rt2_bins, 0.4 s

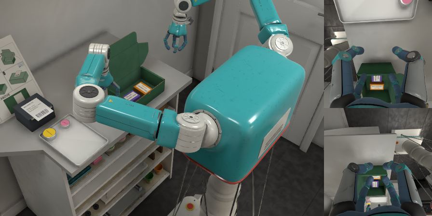R 477 -219 166, 0 17 -99, -68 72 12, 34, tips 0 -24 123, 24 0 123, 0 24 123, -24 0 123. L 519 183 122, 0 -1 -100, 73 68 0, 85, tips 0 49 123, 48 0 123, 0 -49 123, -48 0 123. Base. Camera -356 917 1164, 44 -56 -70, -77 -64 3

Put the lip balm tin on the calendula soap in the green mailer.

0 128 128 128 128 128 128 186 128 128 128 128 128 128 128 128 128 128 128 128 157 194 126 128 122 128 118 128 124 128 127 128 128 128 129 128 129 128 128 128 128 128
